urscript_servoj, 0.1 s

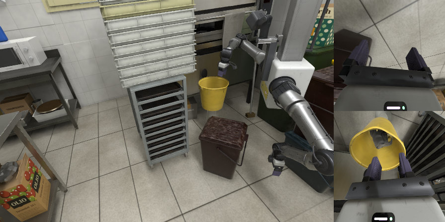R joints 122 57 -108 136 99 -86 103, 372 -237 797, 14 -7 -99, 45 89 0, 45. L joints -52 67 -37 134 -1 -58 72, 4 324 383, 0 0 -100, 0 100 0, 94. Torso joints 19. Base. Camera 386 1176 1371, 28 -78 -55, -96 -28 -10
servoj([2.1231, 0.9989, -1.8789, 2.3814, 1.7355, -1.5097, 1.8055]) # right
rq_move(133) # right
servoj([-0.9004, 1.1644, -0.6473, 2.3355, -0.0202, -1.0139, 1.2604]) # left
rq_move(0) # left
set_torso([0.019])
set_base([0.000, 0.000, 0.0000])

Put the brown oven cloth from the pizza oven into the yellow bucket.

servoj([2.1369, 0.9819, -1.8759, 2.3911, 1.7583, -1.5037, 1.8289]) # right
servoj([-0.9005, 1.1639, -0.6477, 2.3366, -0.0207, -1.0143, 1.2606]) # left
